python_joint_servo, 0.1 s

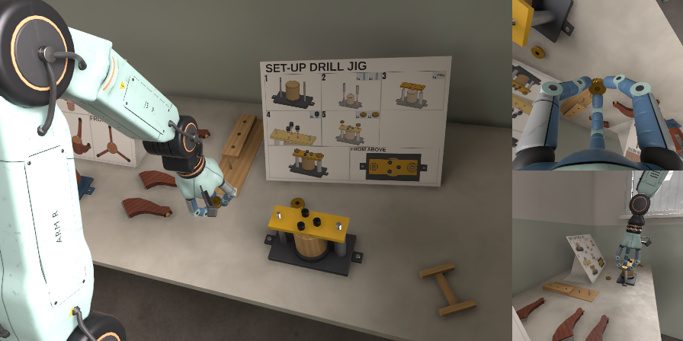R joints -1 16 132 -1 15 -98, 376 9 142, 17 0 -99, -17 99 -3, 22, tips 0 -19 146, 16 9 146, -16 9 146. Torso joints 268. Base. Camera -102 -388 904, 57 33 -75, 32 -93 -17
arm.servo_j([-0.024, 0.272, 2.302, -0.017, 0.256, -1.704])
arm.gripper.move(0.022)
arm.move_thumb(0.000, -0.019, 0.146)
arm.move_index(0.016, 0.009, 0.146)
arm.move_middle(-0.016, 0.009, 0.146)
torso.move(0.268)
base.move(0.000, 0.000, 0.000)

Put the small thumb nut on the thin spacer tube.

arm.servo_j([0.083, 0.220, 2.277, 0.038, 0.354, -2.147])
arm.gripper.move(0.007)
arm.move_thumb(0.000, -0.011, 0.143)
arm.move_index(0.005, 0.003, 0.141)
arm.move_middle(-0.006, 0.003, 0.141)
